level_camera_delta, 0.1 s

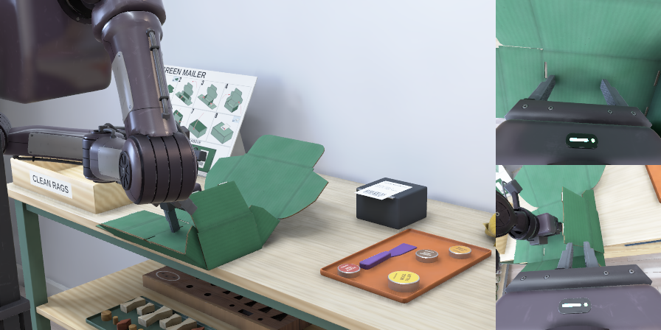R -141 500 1505, 37 70 61, 68 24 -69, 20. L -151 615 1665, 18 97 17, 70 0 -71, 90. Base. Camera 631, -1 27 96, 100 4 0

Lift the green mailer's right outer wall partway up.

R478496483491500494510 L499499500501501500501 B500500500
